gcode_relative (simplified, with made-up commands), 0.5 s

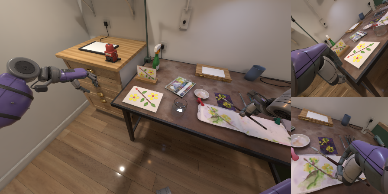R 314 -546 118, 18 6 -98, 37 -93 1, 0, tips 18 37 106, 19 54 107, 6 45 63, -10 43 56. L 619 133 190, 13 -25 -96, -45 85 -28, 32, tips 15 -23 124, 21 -70 126, 4 -70 125, -13 -71 122. Base. Camera 175 -21 522, 66 -19 -72, -28 -96 0

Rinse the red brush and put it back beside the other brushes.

M100 (base) 9.1 -52.3 1.3
